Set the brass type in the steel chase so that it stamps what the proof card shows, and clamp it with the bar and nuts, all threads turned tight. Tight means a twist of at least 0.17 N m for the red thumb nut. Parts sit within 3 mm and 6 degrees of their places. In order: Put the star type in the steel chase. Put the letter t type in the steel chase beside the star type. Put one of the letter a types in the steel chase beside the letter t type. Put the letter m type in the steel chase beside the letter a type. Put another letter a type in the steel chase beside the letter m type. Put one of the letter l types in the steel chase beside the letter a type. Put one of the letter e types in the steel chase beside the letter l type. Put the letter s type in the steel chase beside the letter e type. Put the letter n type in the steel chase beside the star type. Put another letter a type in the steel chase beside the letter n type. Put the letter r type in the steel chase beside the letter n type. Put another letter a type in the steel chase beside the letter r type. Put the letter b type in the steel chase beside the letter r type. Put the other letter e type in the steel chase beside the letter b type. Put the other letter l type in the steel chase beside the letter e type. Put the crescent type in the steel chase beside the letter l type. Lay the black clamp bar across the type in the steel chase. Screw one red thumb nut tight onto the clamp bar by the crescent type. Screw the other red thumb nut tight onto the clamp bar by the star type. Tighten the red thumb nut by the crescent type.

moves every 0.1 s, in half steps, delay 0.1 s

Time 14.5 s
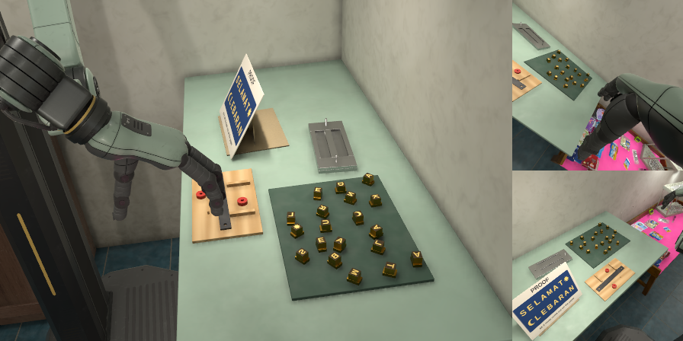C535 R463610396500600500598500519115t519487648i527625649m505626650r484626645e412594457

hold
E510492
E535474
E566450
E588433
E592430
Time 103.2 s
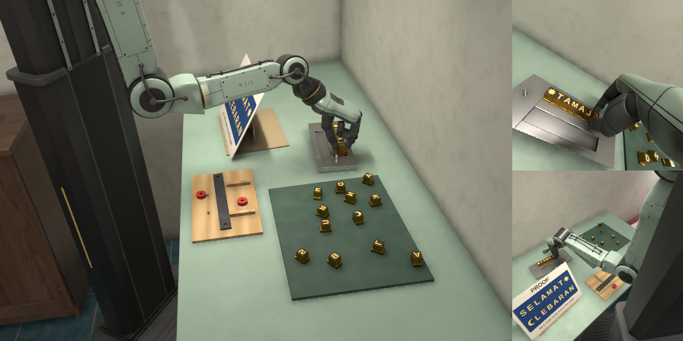C535 R548679538501600500600499495005t520539649i522572650m509554576r486552568e435617507

R500500502
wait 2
Rt502507498i501493498
Rt500502499i500498499
Rt500499500i500501500
hold
Rt500499500i500501500
R500500500
Rt501497500i500503500
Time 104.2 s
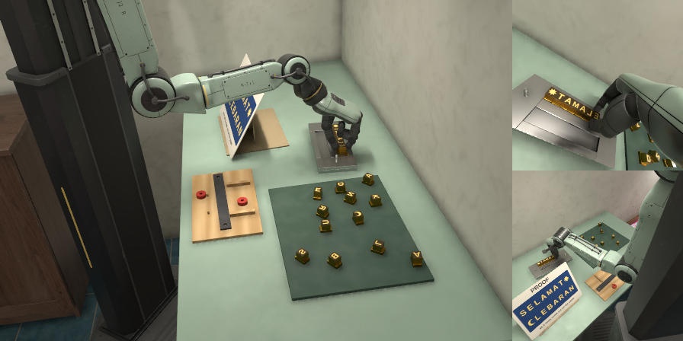C535 R548679539500600501600500495008t519537649i522574650m509554576r486552568e436617508

Rt500496500i499504500m500498503r500499503
Rt500496500m500499504r500499506
Ri499502500m500500507r500499506
R500498500m500500505r500499506
R500484500r500499505
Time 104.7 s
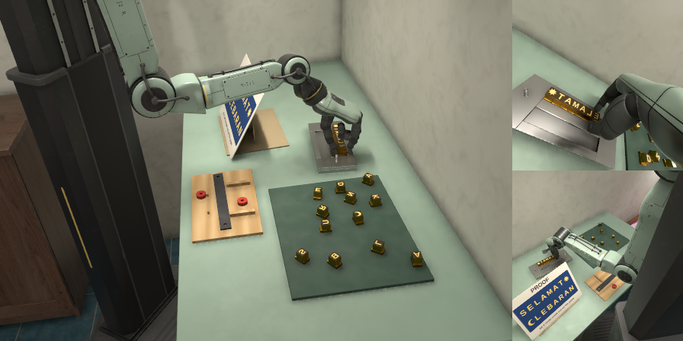C535 R548679539500600501600500495014t519533649i521579650m509553581r486550574e436617508

R500468498m499498505r500498505
R498454484500504500500
R497448466500508500500m500499504
R491458435500516500500m500501502
R486476403500522502500m500501502
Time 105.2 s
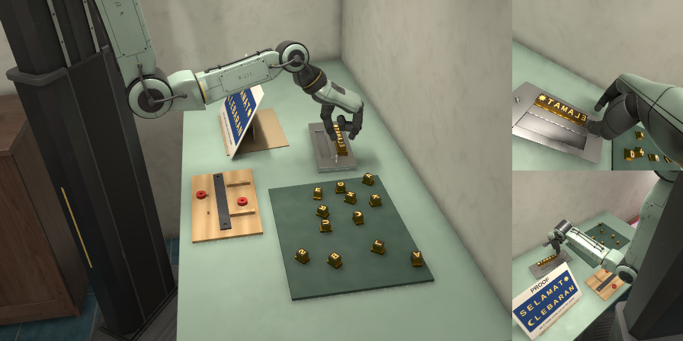C535 R547668533501600501600499490013t519533649i520579650m508551587r486548579e434617507

R481490389498524502500
R478496386498526500500
R474500386498528500500
R468502387498528500500
R465502389498528500500
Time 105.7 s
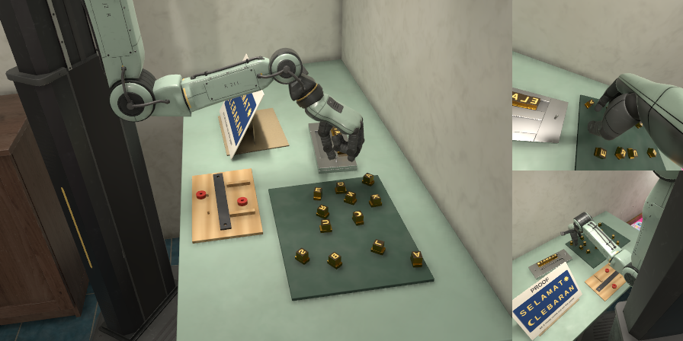C535 R542666503500600501594500467014t519533649i520579650m508552589r486548579e427617505

R463502389498528500500
R459502390498528500500
R455502390498526500500
R451502392496526502500
R449500397496528502500
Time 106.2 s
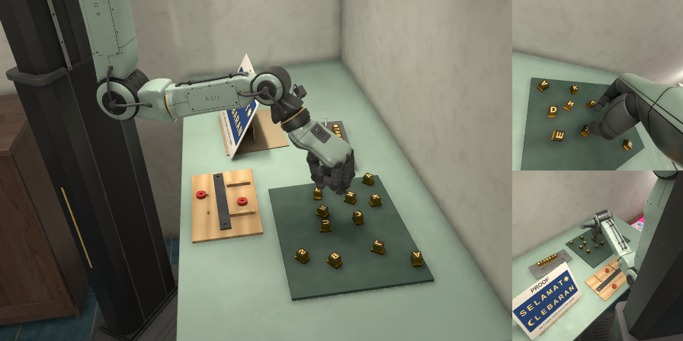C535 R531666472501600502583500444014t519533649i520579650m508552589r486548579e421617507

R446502399498526500500
R446502403498524500500
R449504415496522502500
R452508426496520502500
R460512442498516500500
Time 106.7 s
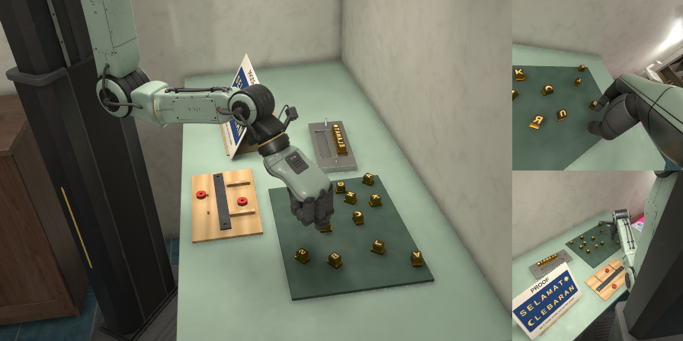C535 R518667446501600501568500427014t519533649i520579650m508552589r486548579e421617510

R469516455498514500500
R481522472
R491522489
R498512496
hold
